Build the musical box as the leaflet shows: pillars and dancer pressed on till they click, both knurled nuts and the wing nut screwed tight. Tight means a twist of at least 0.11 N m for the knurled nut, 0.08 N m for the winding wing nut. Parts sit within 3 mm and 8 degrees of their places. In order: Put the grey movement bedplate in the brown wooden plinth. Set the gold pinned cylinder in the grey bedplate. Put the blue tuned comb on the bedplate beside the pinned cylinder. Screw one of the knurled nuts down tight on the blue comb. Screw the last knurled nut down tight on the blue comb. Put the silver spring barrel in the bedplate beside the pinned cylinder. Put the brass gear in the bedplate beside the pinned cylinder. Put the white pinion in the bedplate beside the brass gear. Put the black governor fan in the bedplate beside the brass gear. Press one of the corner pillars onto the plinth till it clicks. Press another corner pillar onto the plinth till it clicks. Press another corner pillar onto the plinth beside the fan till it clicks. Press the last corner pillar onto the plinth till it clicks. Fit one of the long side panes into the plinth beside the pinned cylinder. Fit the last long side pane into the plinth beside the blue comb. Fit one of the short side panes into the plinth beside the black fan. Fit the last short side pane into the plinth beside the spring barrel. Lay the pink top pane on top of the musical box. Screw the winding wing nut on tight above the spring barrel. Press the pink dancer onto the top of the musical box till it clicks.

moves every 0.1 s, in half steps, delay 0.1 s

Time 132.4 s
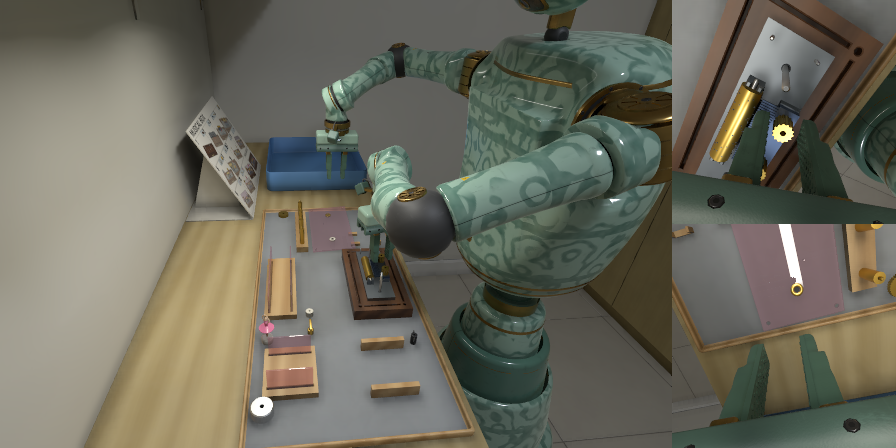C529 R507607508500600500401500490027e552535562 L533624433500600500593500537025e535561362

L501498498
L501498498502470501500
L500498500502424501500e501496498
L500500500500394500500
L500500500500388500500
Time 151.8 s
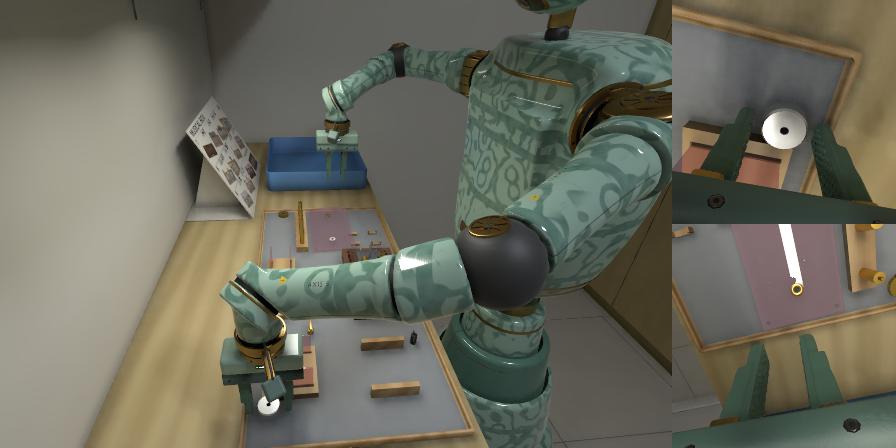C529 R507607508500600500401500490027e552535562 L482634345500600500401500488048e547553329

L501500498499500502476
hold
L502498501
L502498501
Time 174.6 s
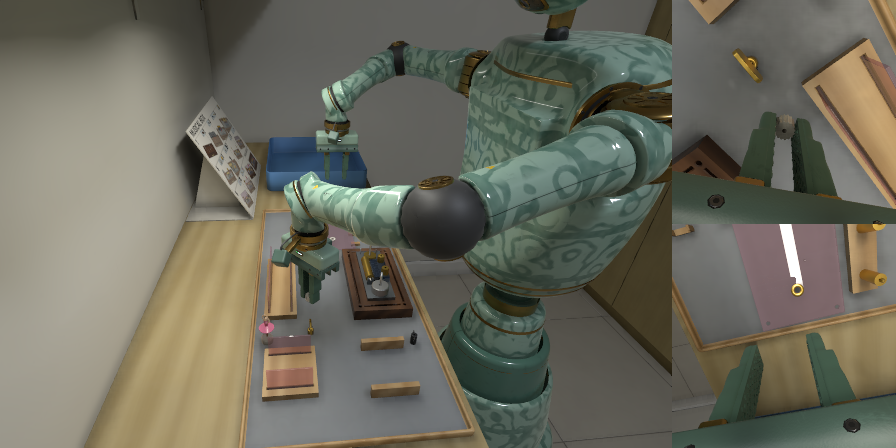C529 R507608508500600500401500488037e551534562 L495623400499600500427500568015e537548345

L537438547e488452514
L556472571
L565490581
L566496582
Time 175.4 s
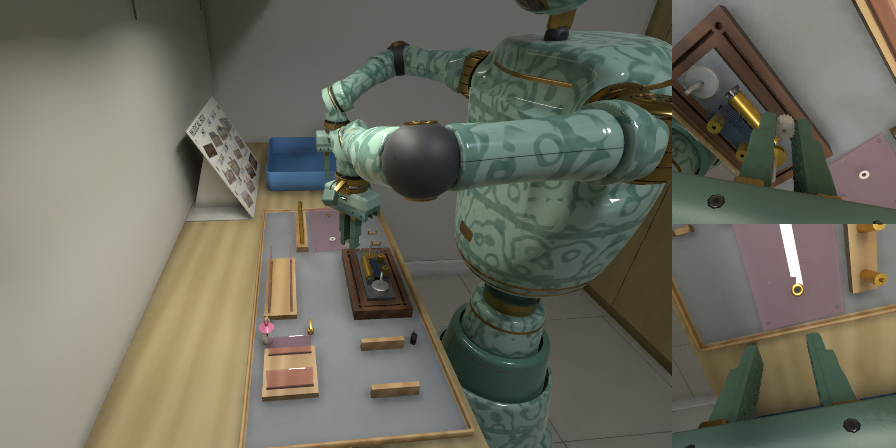C529 R507607508500600500401500488037e551534562 L516610427500600499427500568015e531537360

L562508578
L557520569
L539538546
L518550522502500501500
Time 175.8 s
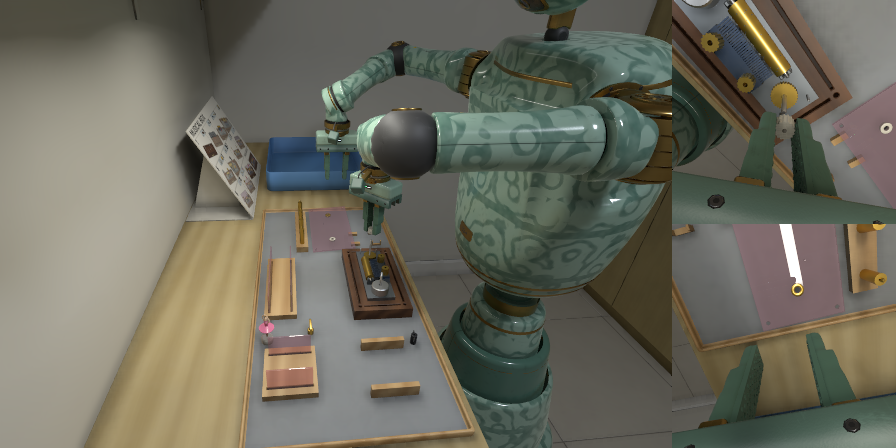C529 R507607508500600500401500488037e551534562 L529612444500600499427501568015e529538375

L505548507
L502532501
L501516498
hold
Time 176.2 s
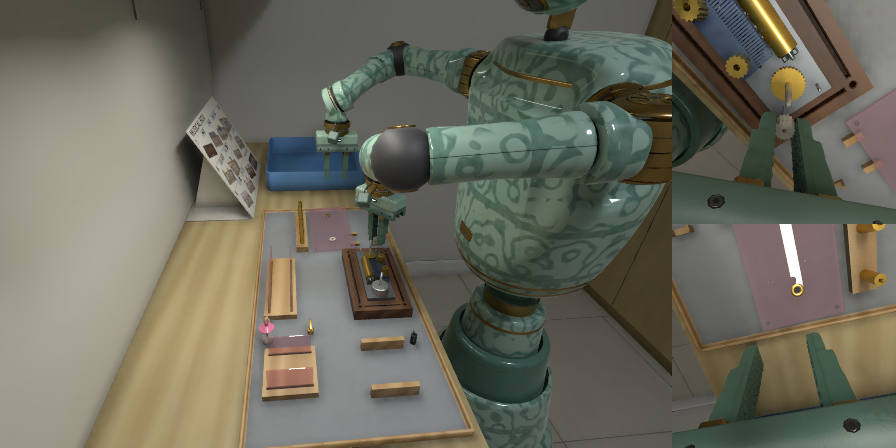C529 R507608508500600500401500488037e551534562 L531622447500600500427500568015e530545379

hold
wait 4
L501500498
L503502499
L503506499
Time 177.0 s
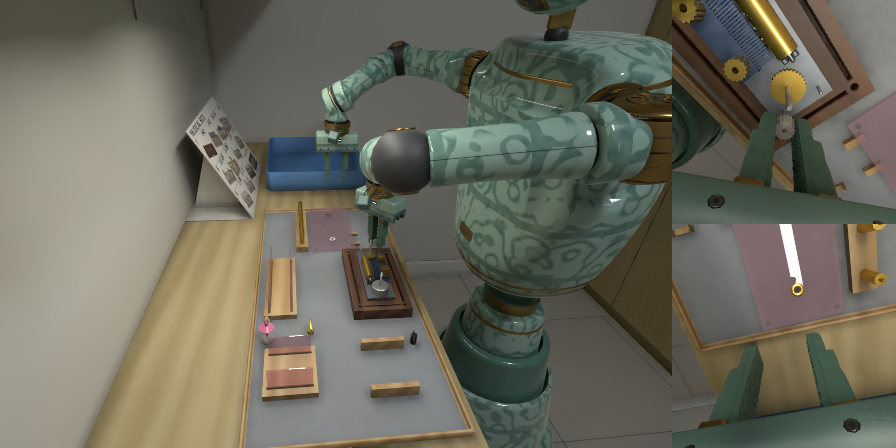C529 R507608508500600500401500488037e551534562 L531623447500600500427500568015e530545379

L503508499
L501508498
L500508500
L500508500
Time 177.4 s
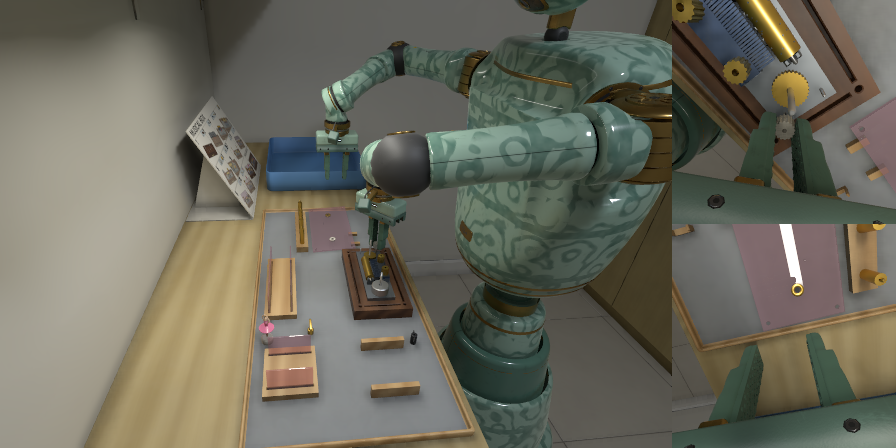C529 R507608508500600500401500488037e551534562 L532624447500600500427500568015e530546379

L502508501
L501510498
L501510498
L500510500
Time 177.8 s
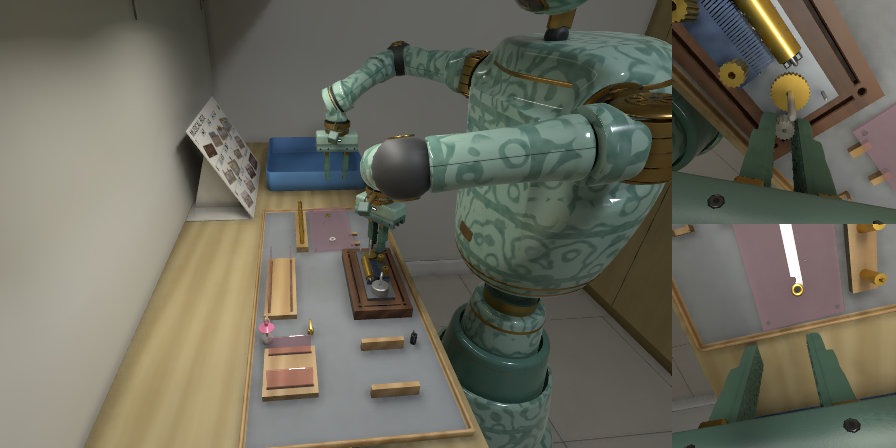C529 R507607508500600500401500488037e551534562 L532626447500600500427500568015e530548379

L500508500
L500508500
L501508498
L503506499
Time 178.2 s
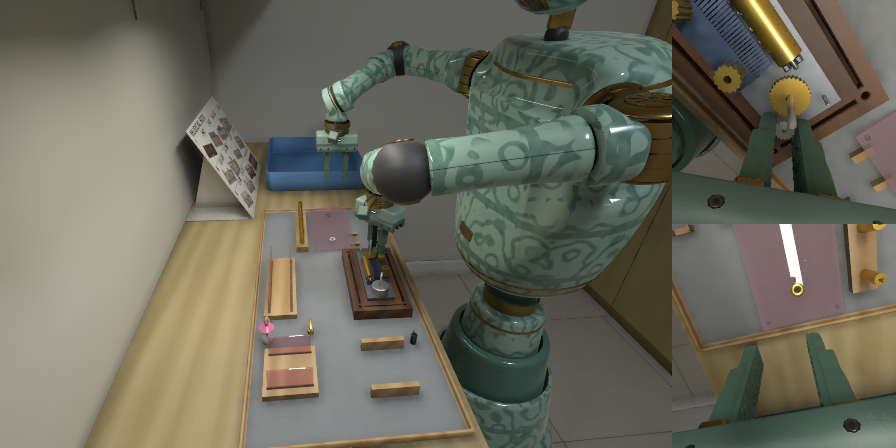C529 R507607508500600500401500488037e551534562 L532629447500600500427500568015e531549379

hold
hold
L500500500
hold
hold
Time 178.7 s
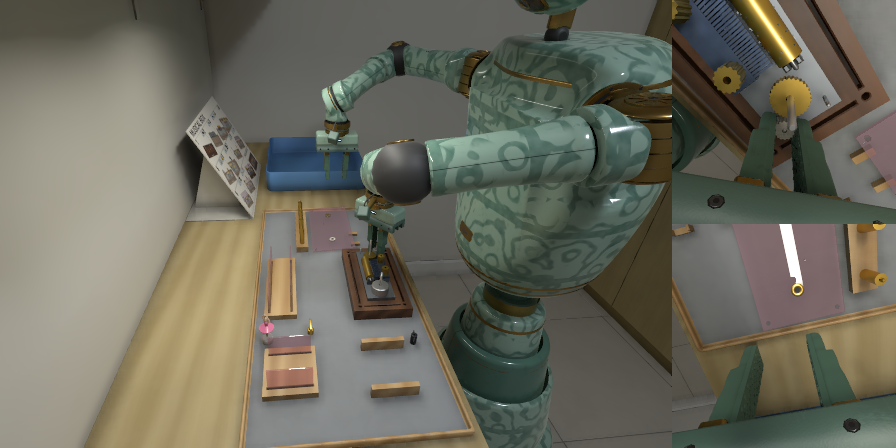C529 R507608508500600500401500488037e551534562 L531629447500600500427500568015e531550379

hold
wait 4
L500500500500500500510
hold
hold
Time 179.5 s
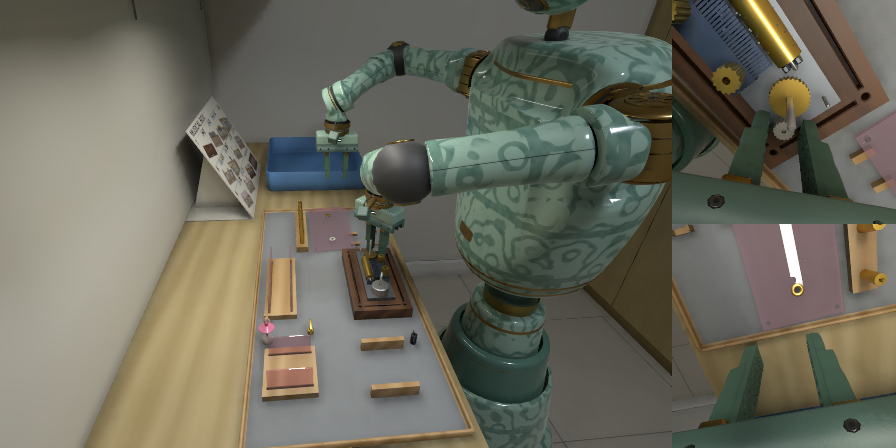C529 R507607508500600500401500488037e551534562 L531629447500600500427500568025e531550379

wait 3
L503482499
L503462499
L500434496500498500500
L503420486500496500500
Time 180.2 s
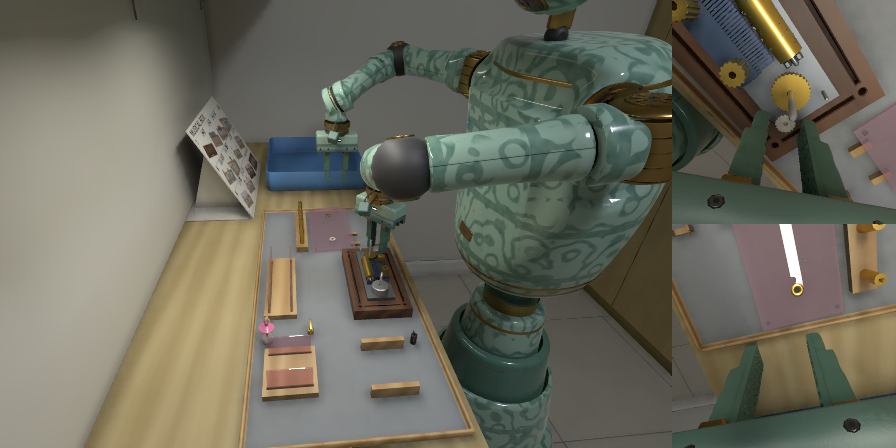C529 R507608508500600500401500488037e551534562 L532625447500600500427500568025e530547379

L510434453500488500500
L518460419500478500493
L520482401500472500500
L521494394498468499500
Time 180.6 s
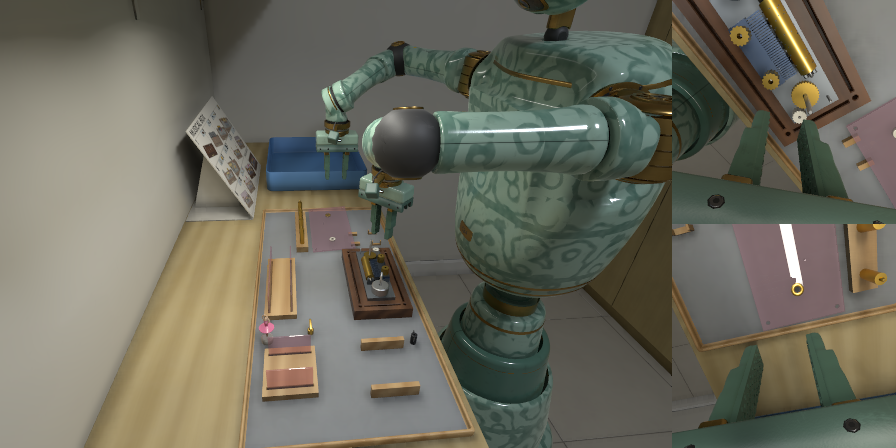C529 R507608509500600499401500488037e551534562 L534612437499600501421499561018e529536368

L522500393499466497500
L524500394498466499500
L524502394498466499500
L522502393498466499500
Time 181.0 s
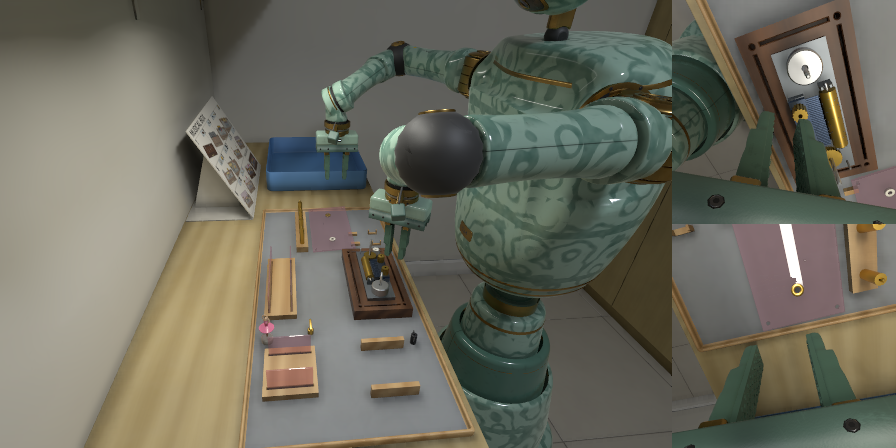C529 R507608508500600500401500488037e552534562 L538611415499600501409499541018e535532347

L522500393498466499500
L522504397498470499500
L520530414498476499500
L517558435498482499500
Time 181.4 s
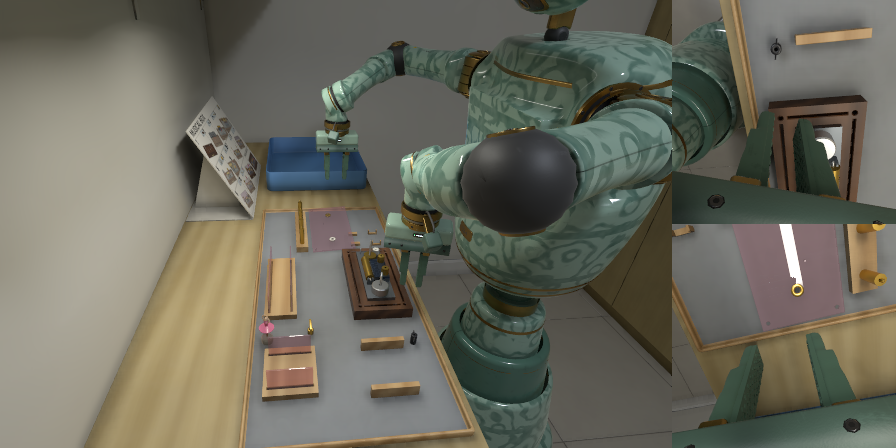C529 R507607508500600500401500488037e552534562 L543611392499600501402499518018e548530325

L510570462498488499500
L503568486
L501552498
L502536501
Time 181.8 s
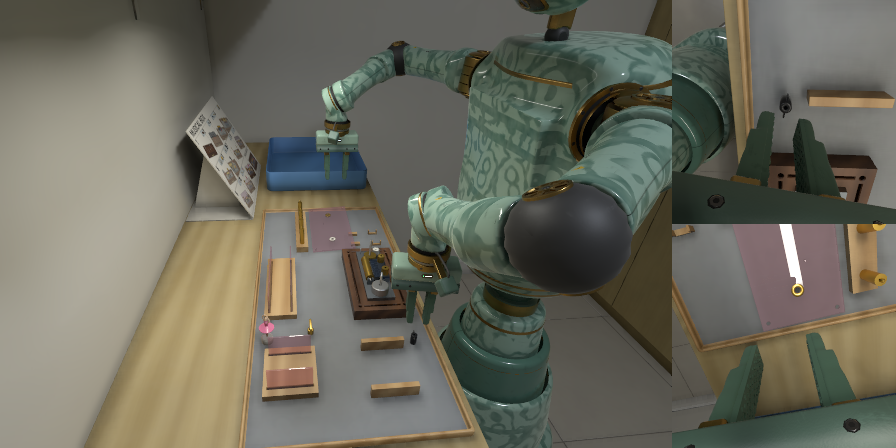C529 R507607508500600500401500488037e552534562 L545625383500600500400500508018e554540318

L502518501
hold
hold
hold
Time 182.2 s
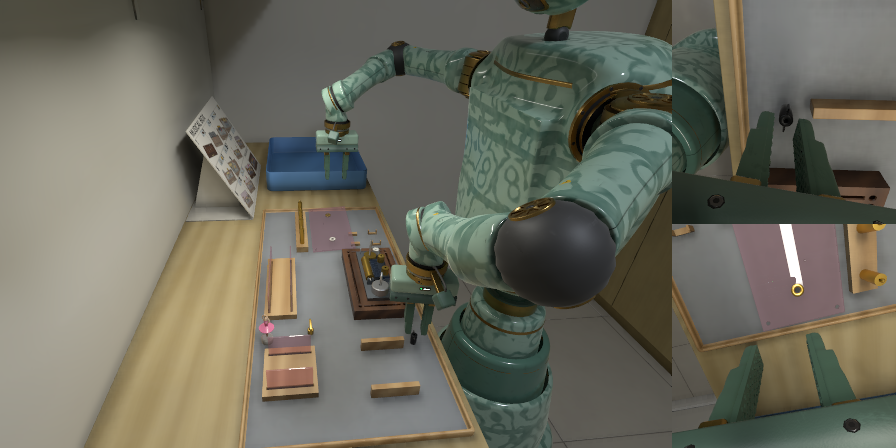C529 R507607508500600500401500488037e551534562 L545630384500600500400500508018e554543319

L499508502500502500500
L501518503500504500500
L501520503500504500500
L502516501
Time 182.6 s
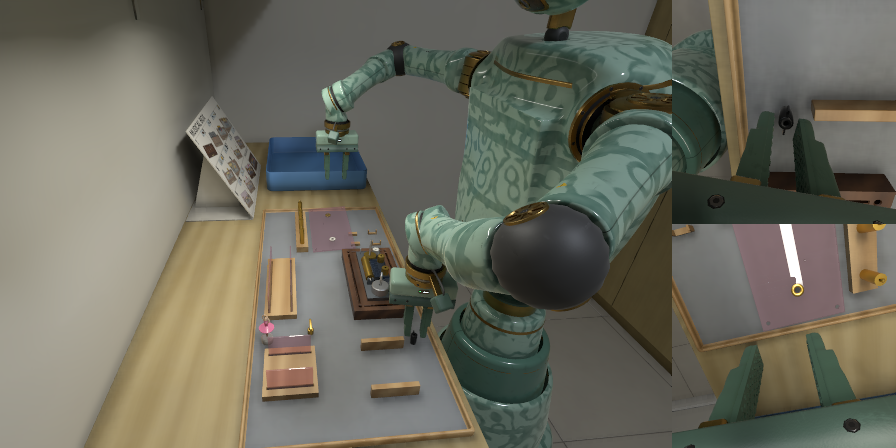C529 R507608508500600500401500488037e551534562 L545632384500600500401500510018e553545320

L500508500
L500502500
hold
L502500501500500500482
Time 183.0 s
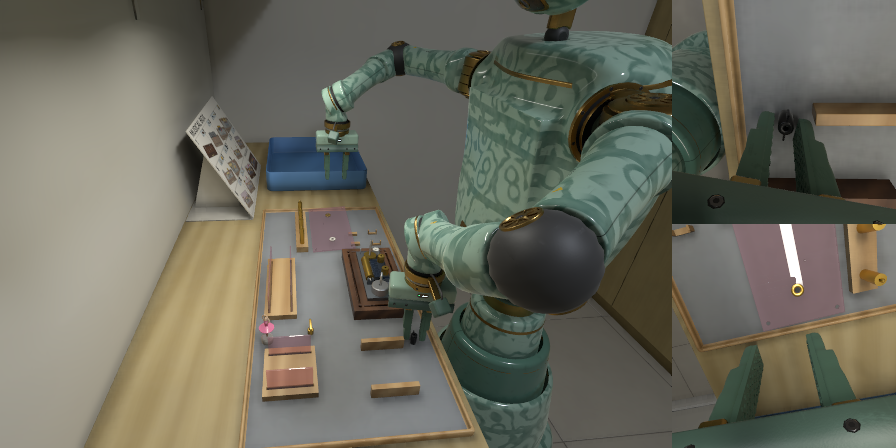C529 R507607508500600500401500488037e551534562 L545634384500600500401500511018e553546320

hold
hold
hold
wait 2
L500478500
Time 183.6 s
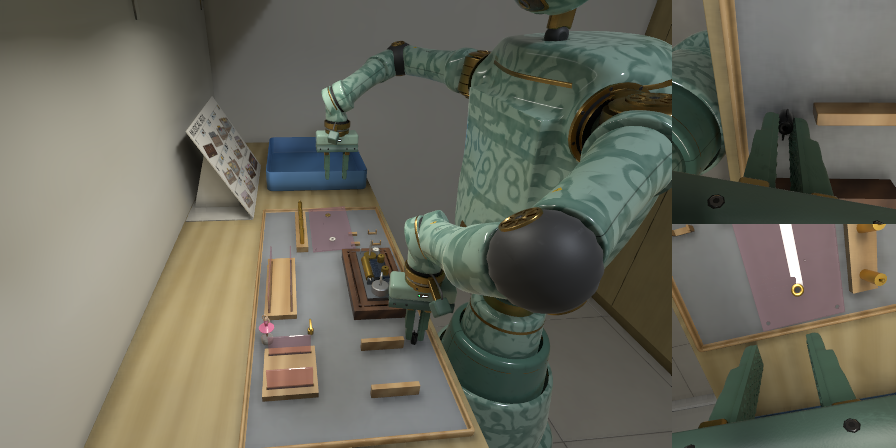C529 R507607508500600500401500488037e551534562 L545634384500600500401500511011e553546321

L500454500
L500428500
L499410502
L494404517500498500500
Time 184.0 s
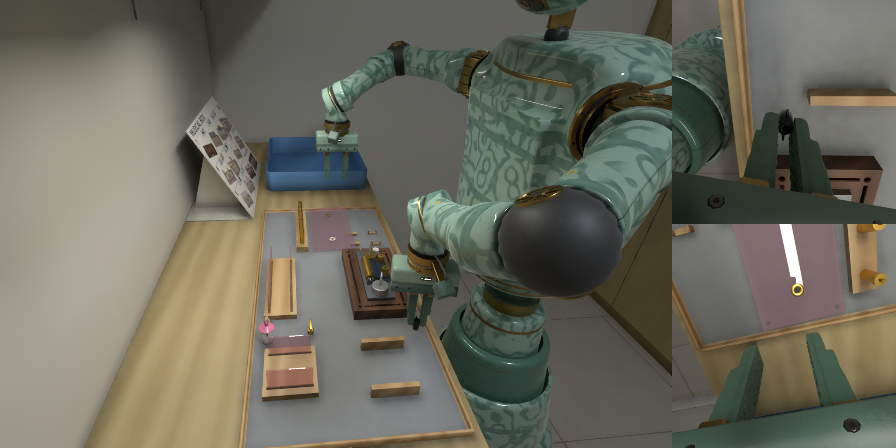C529 R507607508500600500401500488037e551534562 L545622384499600500401499511011e554540319

L486414538500496500500
L475446568499494497500
L465480592499492497500
L461496606500490500500
